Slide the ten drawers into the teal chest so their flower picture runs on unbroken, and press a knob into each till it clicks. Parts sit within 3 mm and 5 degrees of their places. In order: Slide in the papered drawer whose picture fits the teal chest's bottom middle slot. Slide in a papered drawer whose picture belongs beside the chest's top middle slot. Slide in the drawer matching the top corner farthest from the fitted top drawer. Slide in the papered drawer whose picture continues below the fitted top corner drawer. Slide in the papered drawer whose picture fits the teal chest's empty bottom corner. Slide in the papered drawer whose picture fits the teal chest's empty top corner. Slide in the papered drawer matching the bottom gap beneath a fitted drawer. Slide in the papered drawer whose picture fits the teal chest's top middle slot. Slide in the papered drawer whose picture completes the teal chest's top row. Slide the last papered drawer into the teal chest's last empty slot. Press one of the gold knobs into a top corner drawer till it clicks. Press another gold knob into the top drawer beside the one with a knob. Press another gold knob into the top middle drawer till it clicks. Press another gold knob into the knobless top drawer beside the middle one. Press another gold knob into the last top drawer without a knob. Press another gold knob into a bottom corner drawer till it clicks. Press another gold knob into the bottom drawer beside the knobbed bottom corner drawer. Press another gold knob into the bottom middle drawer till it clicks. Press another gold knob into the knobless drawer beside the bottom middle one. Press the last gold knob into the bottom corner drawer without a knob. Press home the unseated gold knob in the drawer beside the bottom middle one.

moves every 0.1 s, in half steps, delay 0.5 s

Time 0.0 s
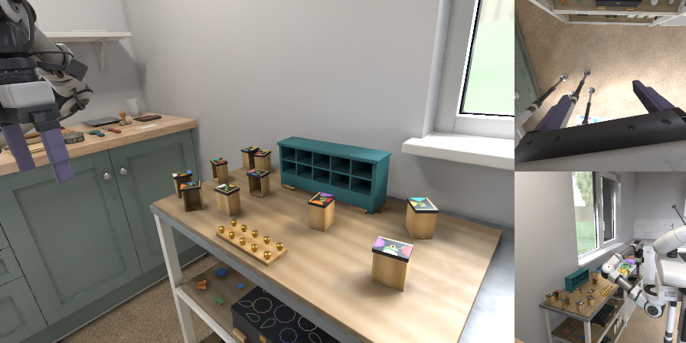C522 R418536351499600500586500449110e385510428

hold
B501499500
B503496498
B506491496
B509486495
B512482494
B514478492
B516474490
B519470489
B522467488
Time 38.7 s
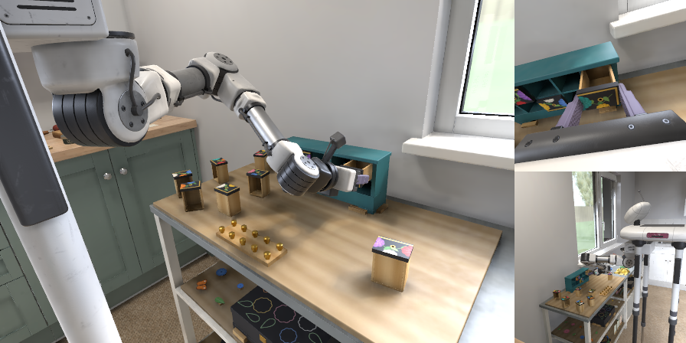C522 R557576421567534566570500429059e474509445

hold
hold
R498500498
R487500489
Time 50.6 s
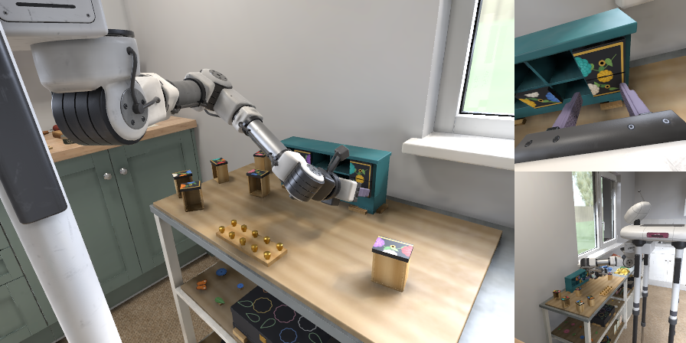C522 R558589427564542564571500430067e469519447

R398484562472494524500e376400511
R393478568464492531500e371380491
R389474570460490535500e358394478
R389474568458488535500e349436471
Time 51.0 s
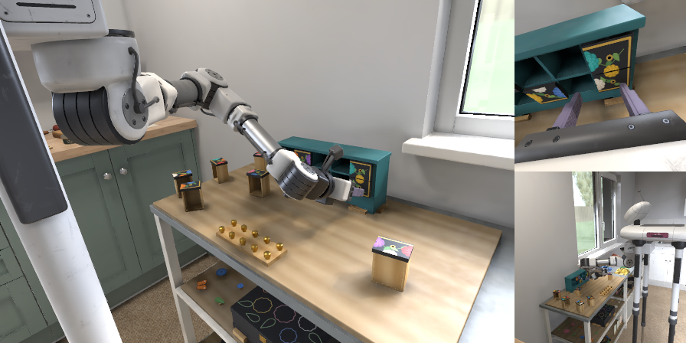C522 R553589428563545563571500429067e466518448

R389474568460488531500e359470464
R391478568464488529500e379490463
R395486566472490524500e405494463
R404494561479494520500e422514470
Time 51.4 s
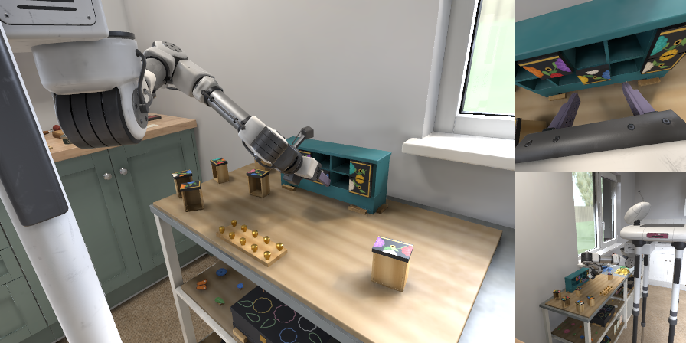C522 R528584443547572552575499434076e434494449

R429502545487496513500e444518480
R456506527492498507500
R481506513496498504500
hold
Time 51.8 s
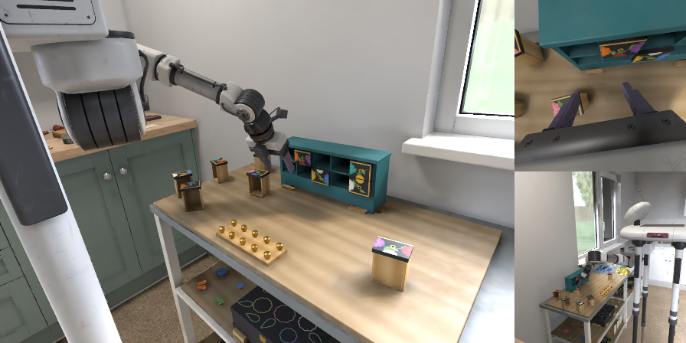C522 R508580456528589536580499440076e412490443

hold
hold
R498518498
R498536496500498500500
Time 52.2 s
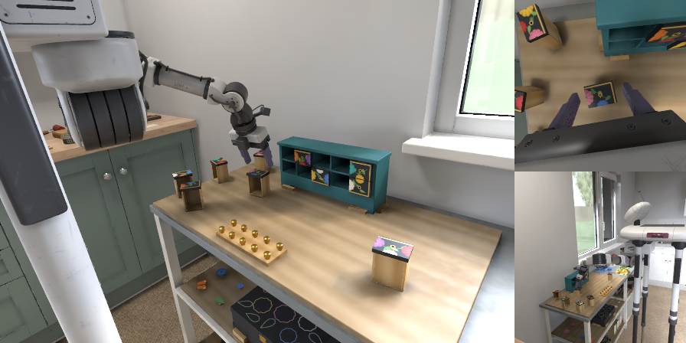C522 R495580464521594528581500442076e400492438

R500544496
R500540500
R500530500
R500516500e506504504
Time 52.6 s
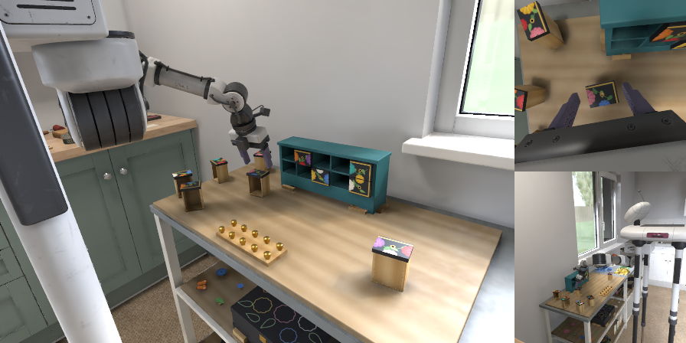C522 R495580464520594528582500442076e400493438

R500506500
R500502500
hold
R500500500500498500468
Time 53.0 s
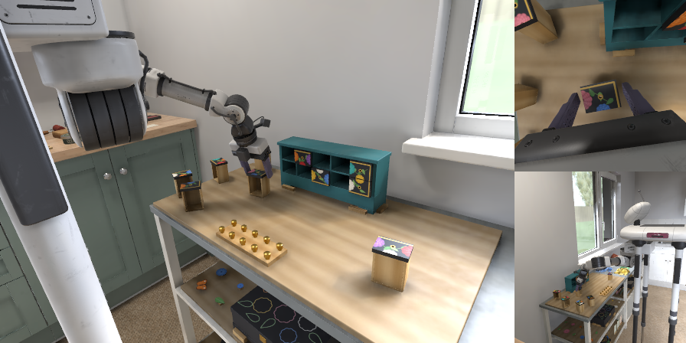C522 R495589464519594528582500443076e400498440

R500500500
hold
R500502500
hold
hold
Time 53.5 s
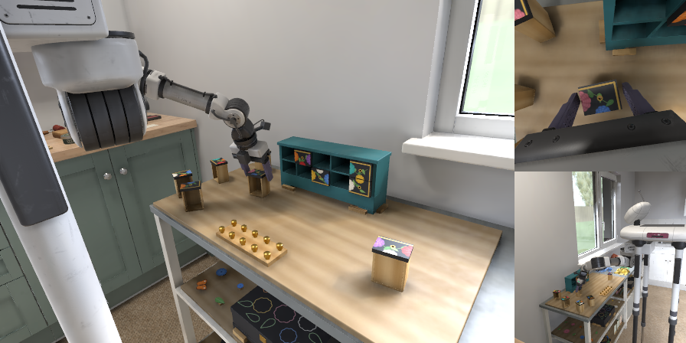C522 R495590464519594528582500443076e401499440

hold
hold
R498490500502508502500
R496480498506516504500
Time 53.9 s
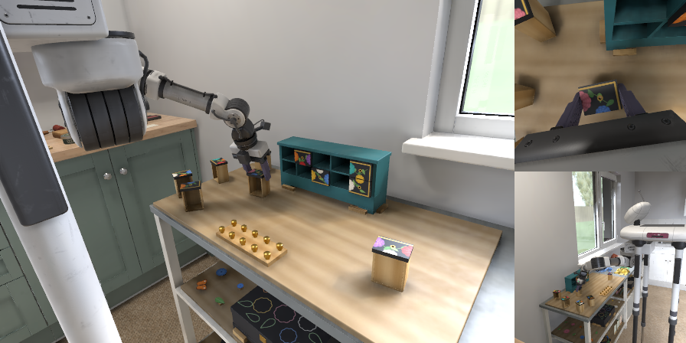C522 R495590464519594528583500444059e401499441

R494474496514534505500
R493474492523552508500e483464481
R493480492527562510500e482460479
R497488492531564510500e483472481
R499494492533564512500e475506486
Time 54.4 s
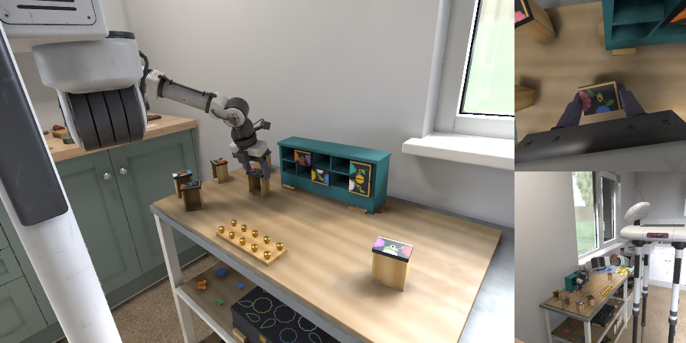C522 R494589464520594529579502439059e400497440

R503498492535564513500e475514490
R506498494537562515500e487500493
R505500492539560517500
R505504492541558517500
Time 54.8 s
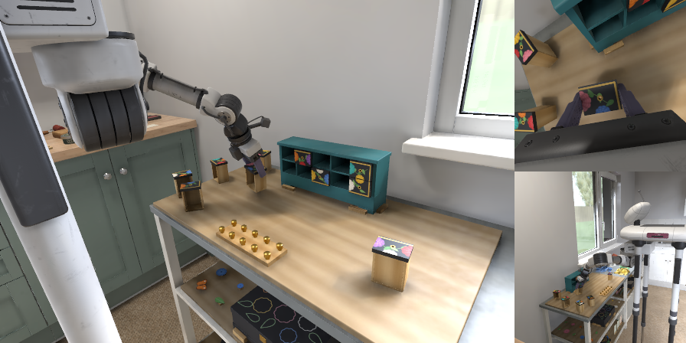C522 R493584462528589536547520414059e397490436

R507504491543558519500
R510504493546556521500
R510504493546554521500e494520502
R510506495548552523500e492528505
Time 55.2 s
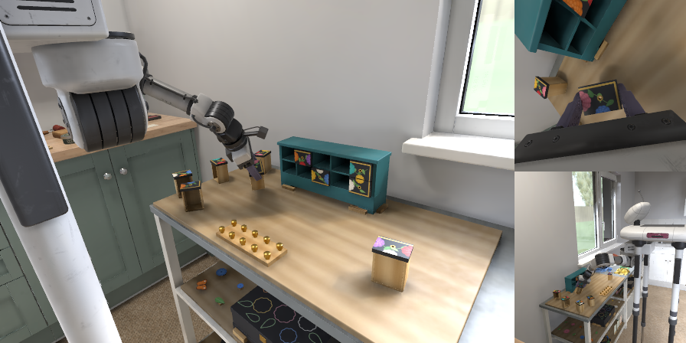C522 R494584461537581545502547412059e394491434

R510506495550552524500
R512504493550550526500
R512504493552546526500e511516511
R514506495552544526500e507530512
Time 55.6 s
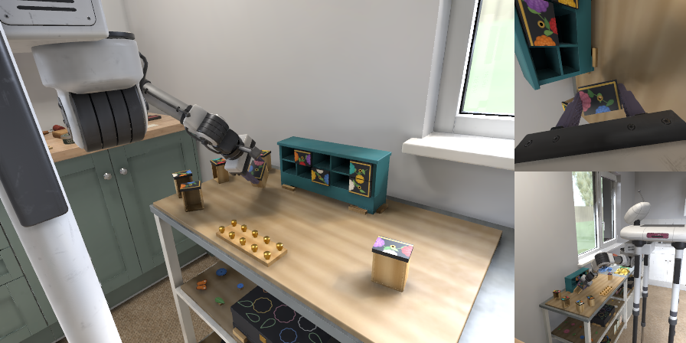C522 R496585459546571552461570440059e394493435

R514506495554540528500e517524517
R514506497556538530500e517526517
R516506495556538530500e517528515
R516506497556534530500e515532515
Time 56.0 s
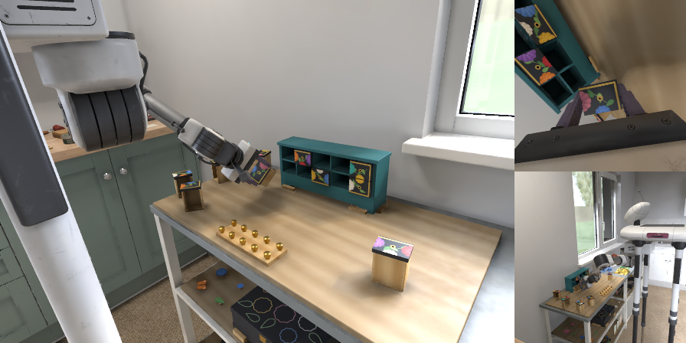C522 R498586458555560558433573487059e395496437

R516504499556532532500e505546508
R518504501554528532500e503544508
R518502505552526530500e502538506
R519500507540520525500e506524506
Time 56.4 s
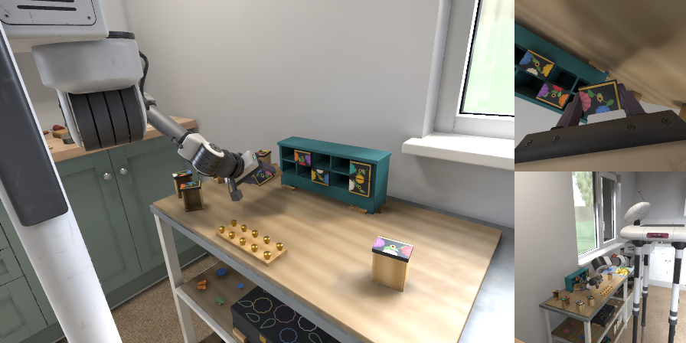C522 R500588457560549563423556530059e398500439

R513500507523512516500e504516502
R506498506511504507500e500510500
hold
R500500500
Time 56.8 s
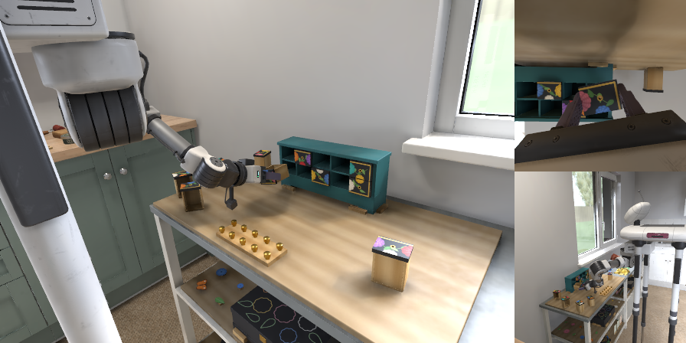C522 R505588457566536566426513566059e400510442

hold
hold
R502498504
R506498506
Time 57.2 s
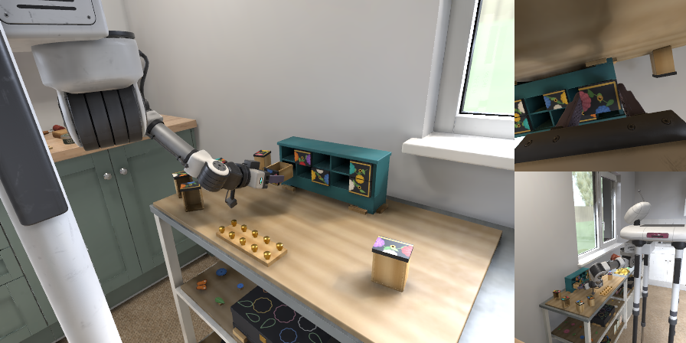C522 R506588458566534567429500571059e401513442

R509498507
R509498509
R509500509
R509500509
R509500507
hold
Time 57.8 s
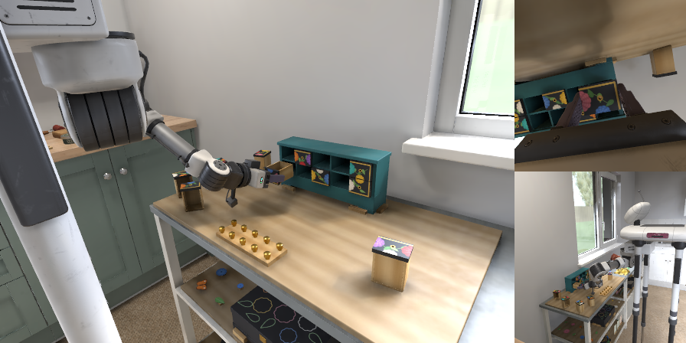C522 R507588459566534567429500571059e401512442

R502498502500500500500
hold
hold
R509498509
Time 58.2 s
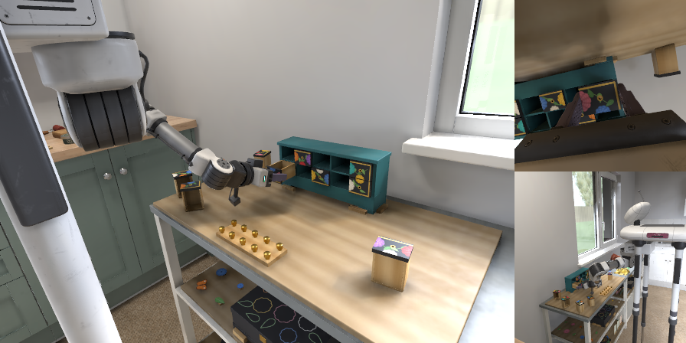C522 R509588461566534567429500570059e403512443

R519498519
R526498526
R526498526
R522498522
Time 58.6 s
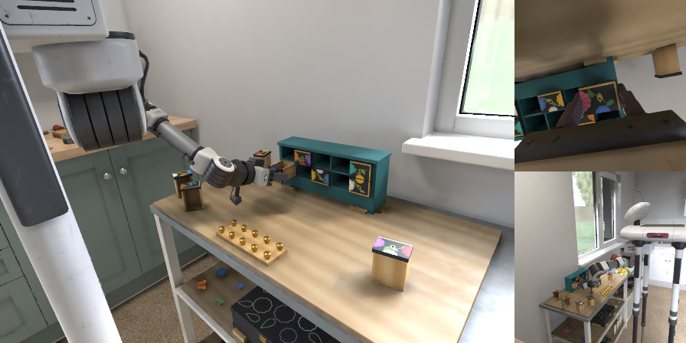C522 R510588461566535567429500570059e403512443

R515498515502502498510
R509498509502502500508
R504498502502500500500
hold
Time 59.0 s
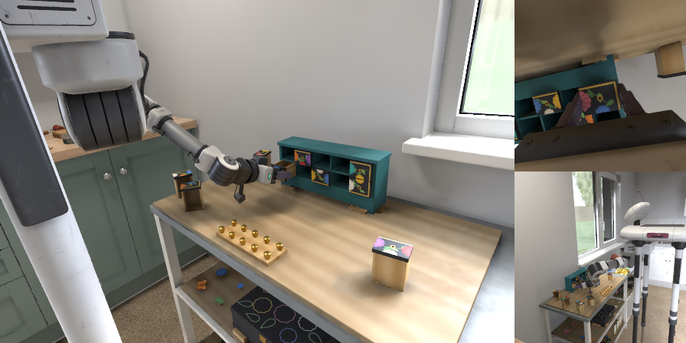C522 R514588465566535567429501570059e407512445

hold
hold
R496500498
R487500489
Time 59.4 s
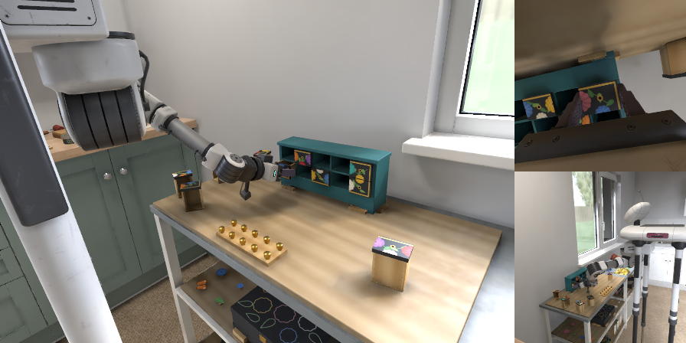C522 R516588468567535566429501571059e408512445

R478500478
R480500475
R488500479
R503502482
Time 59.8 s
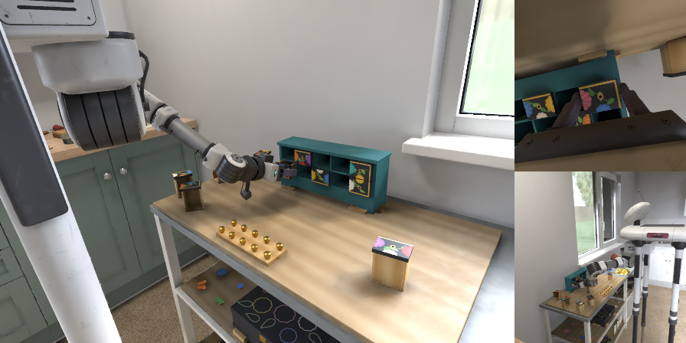C522 R517588468566534567429500571067e409512446

R517502487
R524500500
R525500516
R524500522
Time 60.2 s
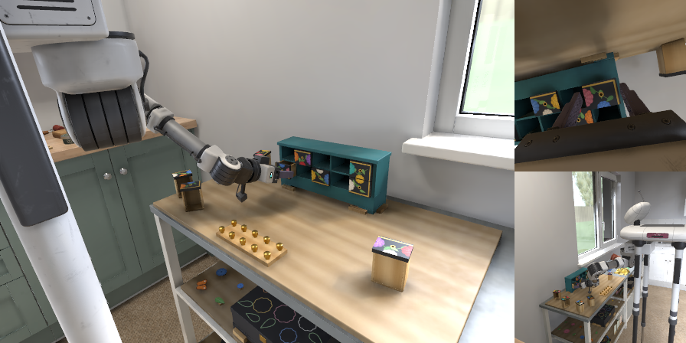C522 R513588464566534567429500571067e406512444

R519500519
R511498511
R507498508
hold
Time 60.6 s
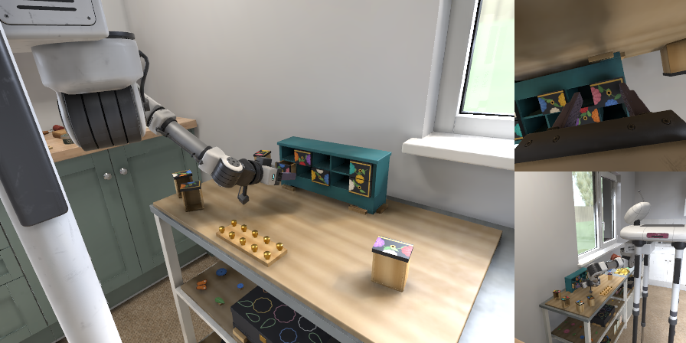C522 R516588462566534567429500571067e409514446

R502500502
hold
hold
R487500493496500504500
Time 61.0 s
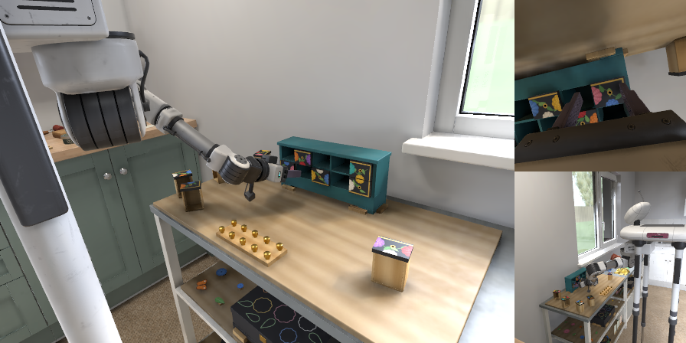C522 R520588466566534567429500571067e411514447

R467498484491498509500
R436492477473490514500
R412488472453480519509e455392467
R402484471443472522500e442396452
R400486471441466520500e438414444
